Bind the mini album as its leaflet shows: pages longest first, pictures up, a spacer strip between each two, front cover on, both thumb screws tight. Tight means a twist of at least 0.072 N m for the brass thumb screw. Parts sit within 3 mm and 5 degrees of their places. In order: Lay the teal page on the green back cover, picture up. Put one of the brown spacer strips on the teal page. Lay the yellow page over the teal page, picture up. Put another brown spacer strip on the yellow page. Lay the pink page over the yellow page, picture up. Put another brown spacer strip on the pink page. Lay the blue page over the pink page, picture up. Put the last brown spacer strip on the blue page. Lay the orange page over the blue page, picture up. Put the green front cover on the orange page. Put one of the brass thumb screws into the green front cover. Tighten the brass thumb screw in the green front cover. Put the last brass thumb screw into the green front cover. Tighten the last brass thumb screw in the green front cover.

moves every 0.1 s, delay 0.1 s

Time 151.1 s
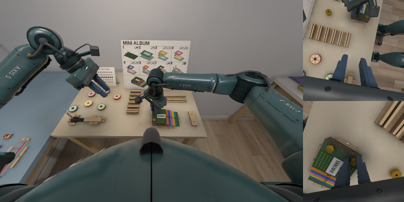C550 R507612328500600500447500585014e578552308 L456572323543590500500500400026e383554276 E500550

R500500500500556500500
R500500500500557500500
R500500500500557500500
R500500500500556500500
R500500500500556500500
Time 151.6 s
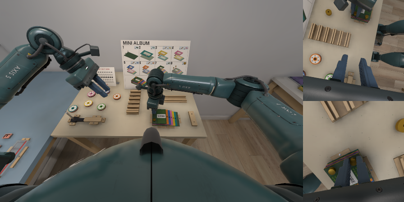C550 R507612328500600500546500589014e578556306 L456572323543590500500500400026e383554276 E500550

R500500500500557500500e499513496
R500500500500557500500
R500500500500556500500
R500500500500556501500
R500500501500557501500
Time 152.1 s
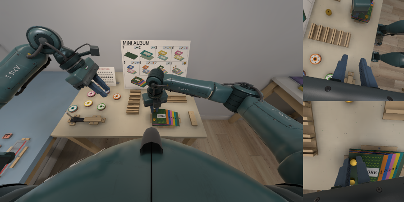C550 R507612328500600500600500507014e577562304 L456572323543590500500500400026e383554276 E500550

R500500501500557500500
R500500501500557500500
R500500500500556500500
R500500500500556500500
R500500501500557500500
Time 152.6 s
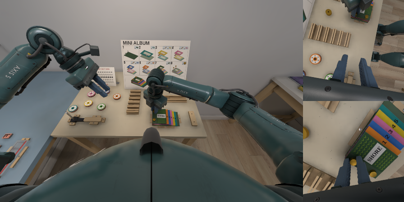C550 R507612328500600500557500418014e576568302 L456572323543590500500500400026e383554276 E500550

R500500501500553500500
R500500501500534500500
hold
hold
hold
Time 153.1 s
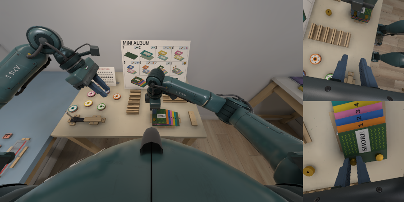C550 R507612328500600500499500400014e574571300 L456572323543590500500500400026e383554276 E500550

R500500500500477501510
R500499500500454501500
R500499500500444500500
R499500500501443500500
R500501500501443500500
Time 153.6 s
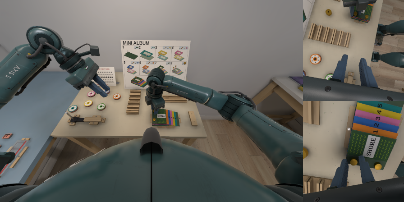C550 R506612328500600500558500419024e576566303 L456572323543590500500500400026e383554276 E500550

R500500500500443500500
R500500500500444500500
R500500500500444500500
R500500500500443500500
R500500500500443500500
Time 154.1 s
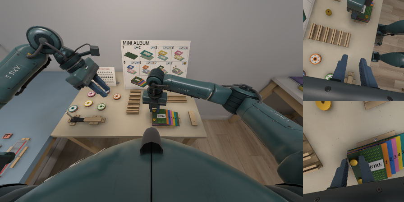C550 R506612328500600500600500508024e578560305 L456572323543590500500500400026e383554276 E500550

R500500500500444500500
R500500500500444500500
R500500500500443500500
R500500500500443500500
R500500500500444500500
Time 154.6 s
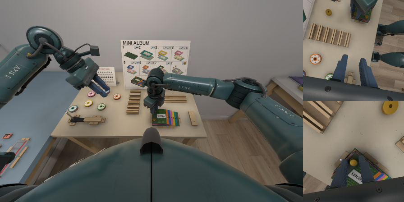C550 R506612328500600500544500590024e578555307 L456572323543590500500500400026e383554276 E500550

R500500500500444500500
R500500500500443501500
R500500500500443500500
R500500500500444500500
R500500499500444500500
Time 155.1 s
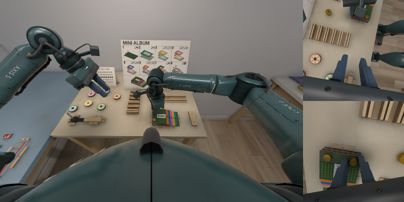C550 R506612328500600500445500584024e578551308 L456572323543590500500500400026e383554276 E500550

R500500500500443500500
R500499500500443500500
R500500500500443500500
R500500500500444500500
R500500500500444500500
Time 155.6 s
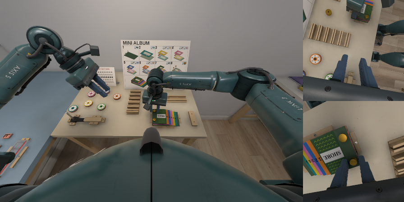C550 R507612328500600500400500496024e578547309 L456572323543590500500500400026e383554276 E500550

R500500500500444500500
R500500500500443500500
R500500500500447500500
R500500500500466500500
hold
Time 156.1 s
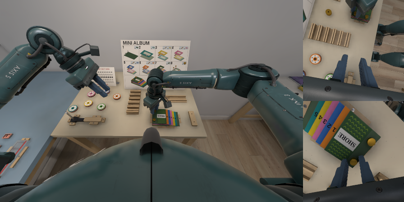C550 R506612328500600500447500415024e578545309 L456572323543590500500500400026e383554276 E500550

R500500500500498500500
hold
R500500500500504500482
R500500500500523500500
R500500500500544500500
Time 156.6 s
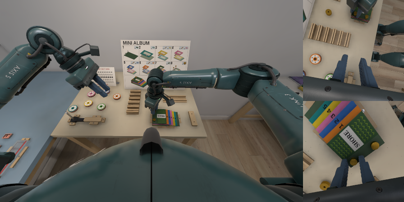C550 R506612328500600500447500415018e578545309 L456572323543590500500500400026e383554276 E500550

R500500500500555500500
R500500500500556500500
R500500500500556500500
R500500500500557500500
R500500500500557500500
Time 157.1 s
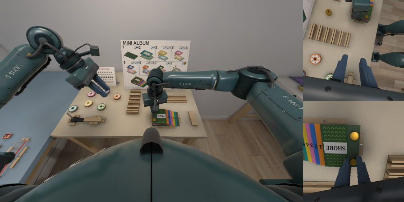C550 R506612328500600500400500498014e578548308 L456572323543590500500500400026e383554276 E500550

R500500500500556500500
R500500500500556500500
R500500500500557500500
R500500500500557500500
R500501500500557501500
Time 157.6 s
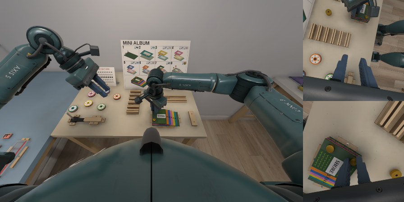C550 R507612328500600500447500585014e578551308 L456572323543590500500500400026e383554276 E500550

R499501500500556501500
R500501500500556500500
R499501500500557500500
R500501500500557500500
R500501500500556500500
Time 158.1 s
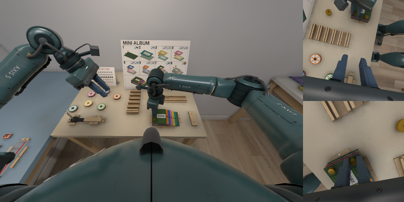C550 R507612328500600500546500589014e578556307 L456572323543590500500500400026e383554276 E500550

R500500500500556500500e498513496
R500500501500557500500
R500500501500557500500
R500500501500557500500
R500500501500556500500
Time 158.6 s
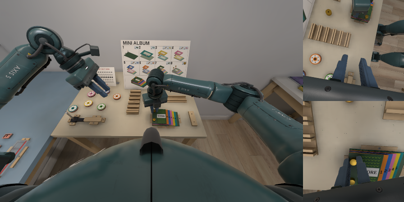C550 R507612328500600500600500506014e577562304 L456572323543590500500500400026e383554276 E500550

R500500501500556500500
R500500501500557500500
R500500501500557500500
R500500501500555500500
R499500499500481500500
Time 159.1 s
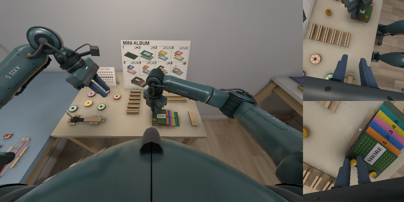C550 R507612328501600499557499418015e576568302 L456572323543590500500500400026e383554276 E500550

hold
hold
hold
R500500500
R500500500500508500500
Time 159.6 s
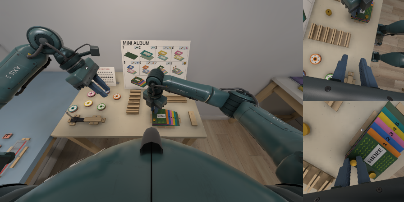C550 R507612328501600500577499436014e576565303 L456572323543590500500500400026e383554276 E500550

R500500500500526500500
R499500499500540500500
R499500499500545500500
R499500500500545500500
R500500500500546501500
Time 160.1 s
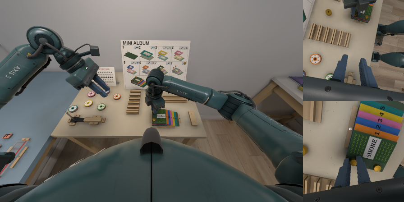C550 R506612327501600500530499405014e575569301 L456572323543590500500500400026e383554276 E500550

R500500500500538501500
R500500500500520500500
R500500500500506499500
hold
hold
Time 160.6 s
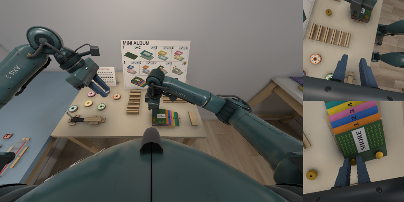C550 R506612328501600500488500401014e574572300 L456572323543590500500500400026e383554276 E500550

R500500500500478500510
R500500500500456500500
R500500501500447500500
R500500500499446500500
R500500500499446500500
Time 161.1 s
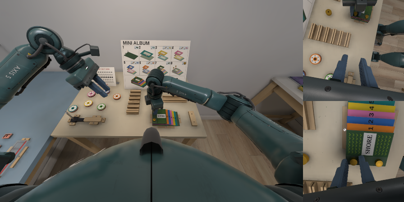C550 R506612328501600500546499411024e576567303 L456572323543590500500500400026e383554276 E500550

R500500500500446501500
R500500500500446501500
R500499500500447500500
R500500500500447500500
R500500500500446500500
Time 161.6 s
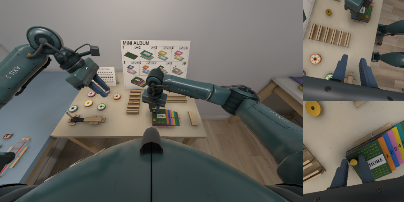C550 R506612328501600499599499489024e577561305 L456572323543590500500500400026e383554276 E500550

R501500500500446500500
R500500500500450501500
R500500500500468501500
R500500500500488500500
hold
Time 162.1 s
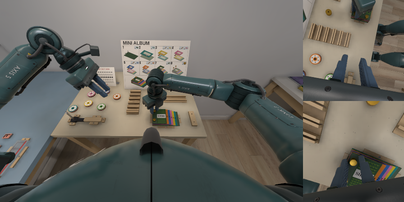C550 R506612328500600500579500562024e578557306 L456572323543590500500500400026e383554276 E500550

hold
R500500500500519500482
R500500500500539500500
R500500500500547500500
R500501500500548500500
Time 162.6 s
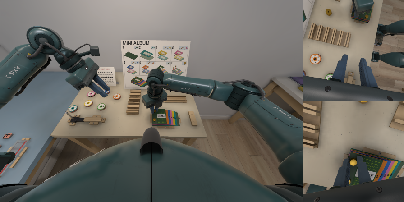C550 R506612328500600499595500530015e577560305 L456572323543590500500500400026e383554276 E500550

R500501500500548500500
R500500500500482500500
hold
hold
hold
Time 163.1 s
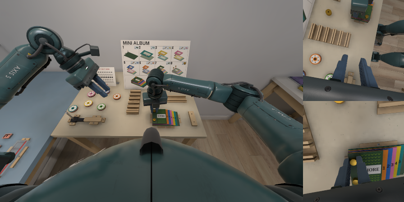C550 R506612328500600499598500520014e577560305 L456572323543590500500500400026e383554276 E500550

hold
R500500501500519500500
R500500501500539500500
R500500500500547500500
R500500500500548500500
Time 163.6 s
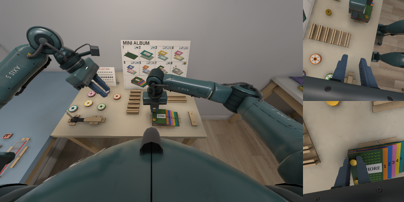C550 R507612328500600499599500485014e577562304 L456572323543590500500500400026e383554276 E500550

R500500500500548500500
R500500500500545500500
R499500500500529500500
R499500500500511500500
hold
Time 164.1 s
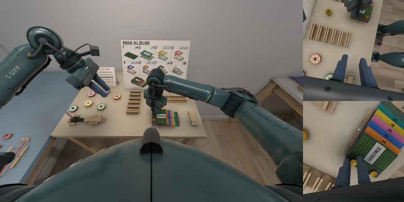C550 R507612328500600499567499426014e576565303 L456572323543590500500500400026e383554276 E500550

hold
R500500500500500500512
hold
hold
hold
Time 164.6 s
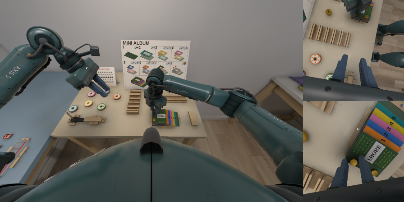C550 R507612328500600499567499426026e576565303 L456572323543590500500500400026e383554276 E500550

R500493500500497500510
R500480500500492500500
R502470500502487500515
R507468499504483500500e510475507
R512472498506482499500e517473505
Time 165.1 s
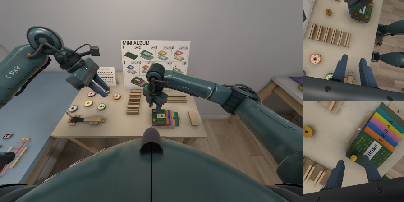C550 R507603328500600501577501436049e578559305 L456572323543590500500500400026e383554276 E500550

R516478498508482499500
R518483498509483500500
R519485499509483500500
R518485499510483500500
R518485498510483500500
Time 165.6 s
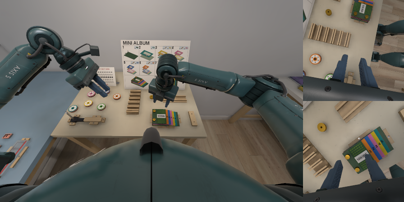C550 R516593327498599517593508464050e591551303 L456572323543590500500500400026e383554276 E500550

R518485498510484500500
R518485498510484499500
R517486498509484499500
R514488498508486500500
R510492498505491500500
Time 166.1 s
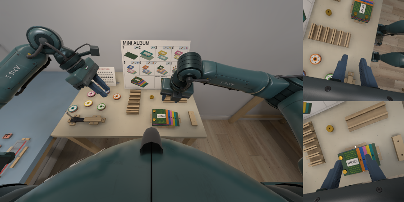C550 R525585326491594533599511495050e604547297 L456572323543590500500500400026e383554276 E500550

R505496499502496500500
hold
hold
hold
hold
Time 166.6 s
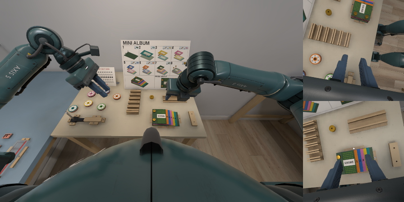C550 R527583325489593535599511502050e606546295 L456572323543590500500500400026e383554276 E500550

hold
hold
hold
hold
hold
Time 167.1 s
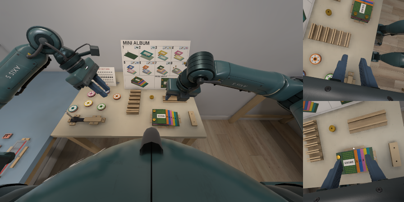C550 R527583325489593535599511502050e606546296 L456572323543590500500500400026e383554276 E500550

done
